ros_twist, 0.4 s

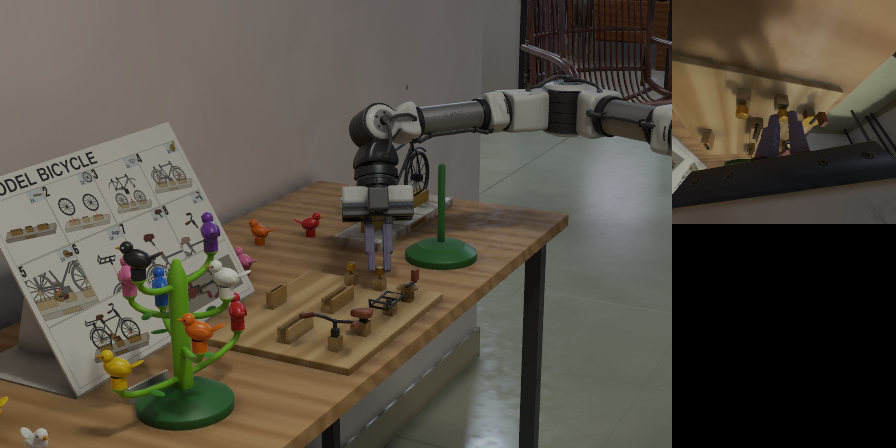R 731 203 54, -25 43 -86, -87 -49 0, 13. Camera -1 1675 637, 46 -84 -30, -88 -48 -2

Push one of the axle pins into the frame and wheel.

twist: {linear: {x: 0.000, y: -0.002, z: 0.038}, angular: {x: 0.00, y: -0.01, z: 0.00}}
gripper: {position: 0.000}
